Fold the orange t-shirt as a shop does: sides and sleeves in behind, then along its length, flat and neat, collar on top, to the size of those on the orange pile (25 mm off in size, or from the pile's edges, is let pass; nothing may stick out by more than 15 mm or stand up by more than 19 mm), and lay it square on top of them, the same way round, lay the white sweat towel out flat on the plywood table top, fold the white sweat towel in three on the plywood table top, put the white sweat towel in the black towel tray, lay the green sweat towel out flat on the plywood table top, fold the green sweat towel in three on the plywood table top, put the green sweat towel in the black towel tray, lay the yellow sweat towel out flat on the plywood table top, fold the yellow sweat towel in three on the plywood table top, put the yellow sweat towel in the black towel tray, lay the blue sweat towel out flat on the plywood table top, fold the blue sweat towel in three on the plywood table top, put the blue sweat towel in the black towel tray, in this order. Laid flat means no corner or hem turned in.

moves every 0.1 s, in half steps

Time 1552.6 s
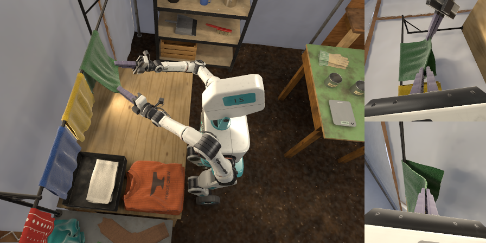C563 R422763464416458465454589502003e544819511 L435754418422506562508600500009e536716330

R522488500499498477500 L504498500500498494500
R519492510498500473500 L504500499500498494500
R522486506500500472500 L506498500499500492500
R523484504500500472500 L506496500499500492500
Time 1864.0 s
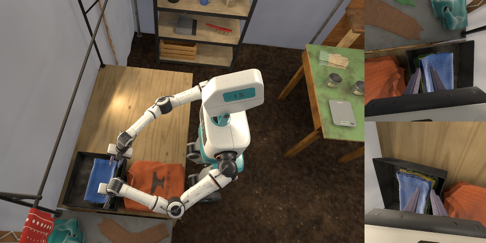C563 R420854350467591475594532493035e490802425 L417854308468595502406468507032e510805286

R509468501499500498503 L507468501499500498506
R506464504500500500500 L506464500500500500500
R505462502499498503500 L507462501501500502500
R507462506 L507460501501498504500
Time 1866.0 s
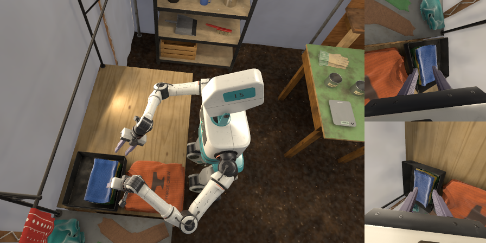C563 R433824360447580473584553493049e485798446 L429824313448585512415447506049e523800270

hold
R500500500
hold
R504494505500500500507 L506494498500500500507
R514486514499498503500 L519484494
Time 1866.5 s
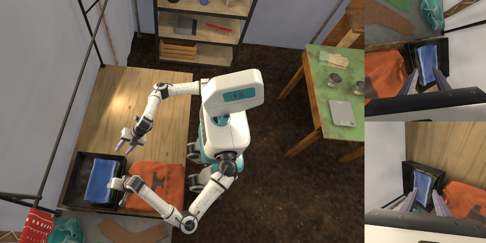C563 R434823361447580473584553494049e485797446 L430823312448585513415447506049e523800270

R524476523499498503516 L532474494500500500516
R529470529499498503500 L540468492
R532466532498498505523 L546466492500500500526
R536468535 L552464490
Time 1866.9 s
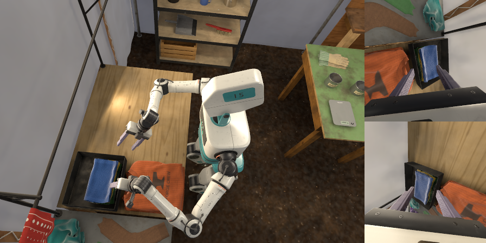C563 R440817367445578470583556494075e485797453 L440816311448584512416447506075e527798266

R537468539499498503513e502488542 L556464488500500500513
R539466543498498505500 L558464488502502499500
R538468545498498505513 L558464489502502499513
R536472546 L561466491504502499500
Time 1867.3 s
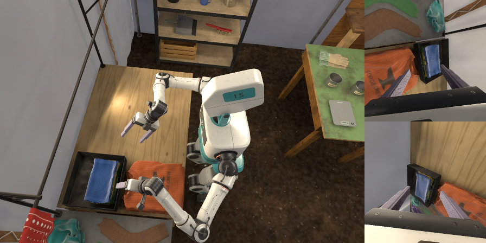C563 R449810376442575468581559494101e486795463 L452808308447584514416446506101e535795261

R535476544499500503511 L557470492504502499511
R532478543500498504500 L555476491504502499500
R527482541499498503508 L548478491504502499508
R522484534499500503500 L541482494
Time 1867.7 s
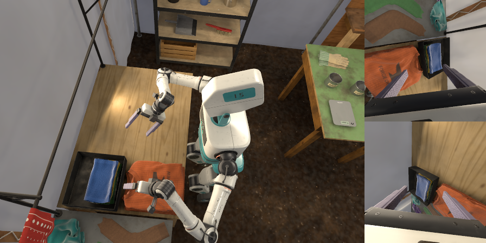C563 R455805386441573467579561494120e488795471 L464803306448584517416446506120e543792257

R516490524 L529488497502502499500
hold
hold
hold
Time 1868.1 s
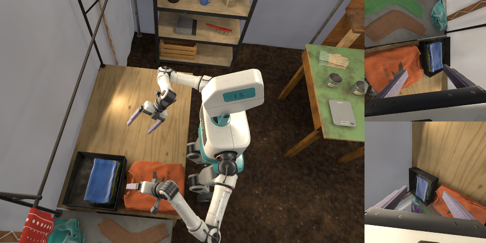C563 R457804388440573467579562494120e489794473 L466802306448584517416447506120e546791256

R500500500 L500500500
B496500500
B485500500
B469500500
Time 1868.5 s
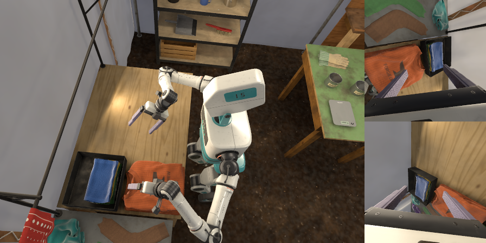C563 R460804388441574467579561494120e491794474 L470802306449584518415447506120e549791256

L506496500500500500500 B455500499
B447500499
B446500499
B450500500
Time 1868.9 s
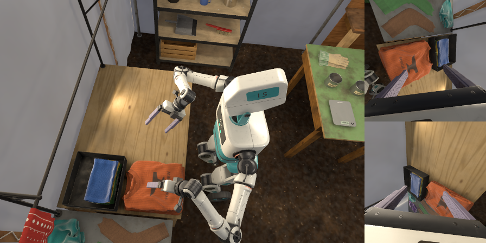C563 R483804390440573467579562494120e513794475 L493801309449584518415447506120e569791258

B460500500
B475500500
B491500500
hold
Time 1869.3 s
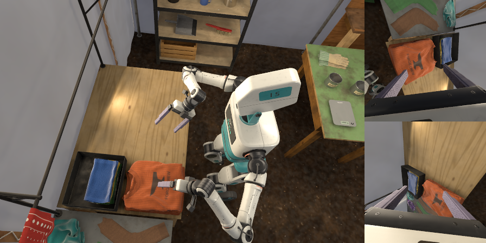C563 R493804391440573467578562494120e525794476 L502801309448584518416447506120e582791259

hold
R502500499500498500500 L500500500
hold
hold
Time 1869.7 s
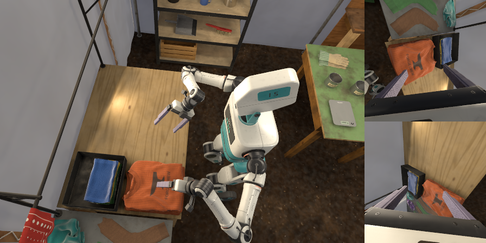C563 R492804391440573467579562495120e524794477 L502802309449584518415447506120e581791259

hold
hold
hold
hold
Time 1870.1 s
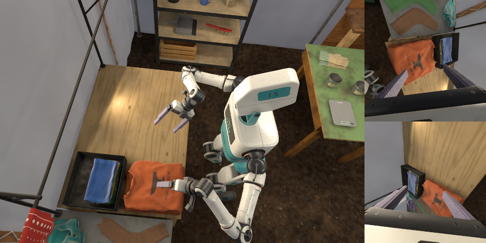C563 R492804391440573467579562495120e524794477 L502802309449584518415447506120e581791259

hold
hold
hold
hold
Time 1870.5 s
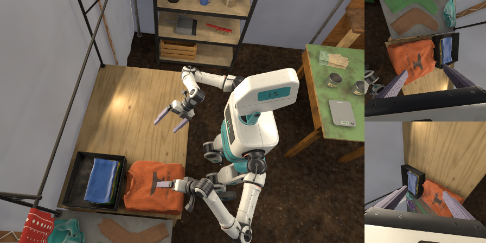C563 R492804391440573467579562495120e524794477 L502802309449584518415447506120e581791259

done
